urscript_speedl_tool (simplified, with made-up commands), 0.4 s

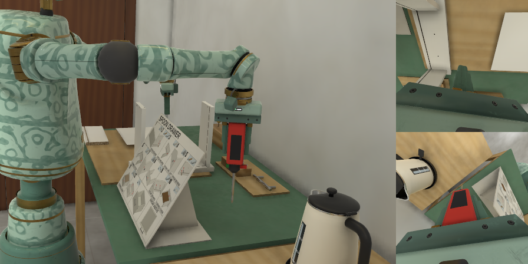R 117 345 1048, 3 100 0, -100 3 8, 42. L -97 440 1763, 7 100 -5, -14 6 99, 0. Base. Camera 644, 2 28 96, 100 -7 0

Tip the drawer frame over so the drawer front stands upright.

right: speedl(in_tool([0.001, -0.001, -0.001, 0.01, 0.01, 0.00]), a=5)
right: rq_move(181)
left: speedl(in_tool([0.000, -0.001, 0.000, 0.00, 0.00, 0.00]), a=5)
left: rq_move(255)
set_base([-0.033, -0.204, -0.493])
